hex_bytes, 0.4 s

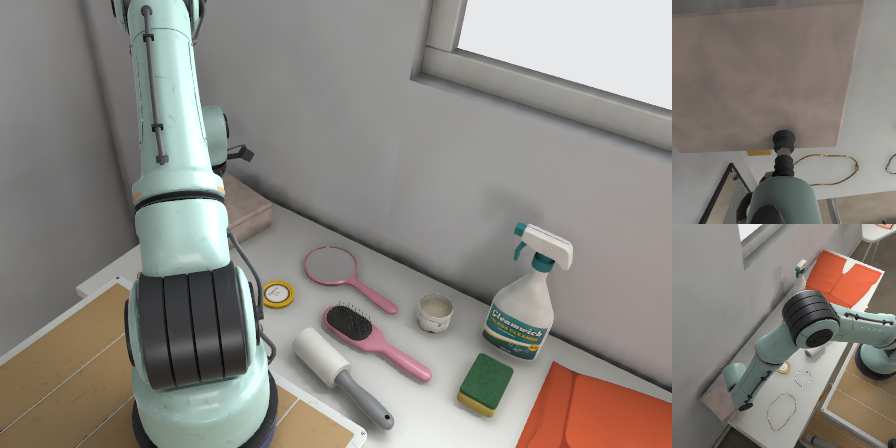R -215 744 918, 0 100 0, 84 0 -55, 40. Camera 814, 4 64 77, 100 -6 0

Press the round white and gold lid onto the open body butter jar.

7E3873799800800800000
